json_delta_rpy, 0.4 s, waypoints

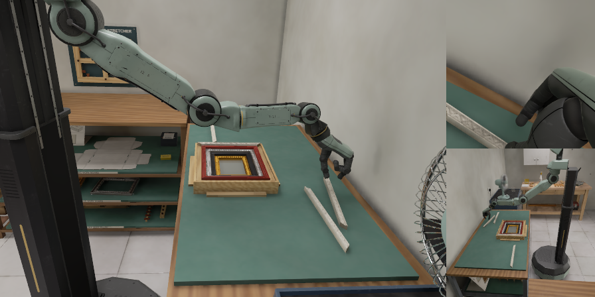R 856 214 91, 3 0 -100, 100 1 3, 14, tips 19 32 149, 20 79 150, 8 53 89, -13 49 79. Base. Camera 570 -830 614, -10 91 -40, 99 13 4

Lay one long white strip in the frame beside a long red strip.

{"arm": {"position": {"x": -0.4, "y": -8.0, "z": -10.6}, "rotation": {"roll": -0.2, "pitch": -0.4, "yaw": -0.5}, "grip": 0.11, "thumb": {"thumb_x": 0.0, "thumb_y": 3.0, "thumb_z": 0.0}, "index": {"index_x": 0.4, "index_y": -1.0, "index_z": -0.1}, "middle": {"middle_x": -0.1, "middle_y": 0.1, "middle_z": 0.2}, "ring": {"ring_x": 0.0, "ring_y": 0.0, "ring_z": 0.1}}, "base": {"forward": -0.2, "left": 0.0, "turn_left": 0.0}}
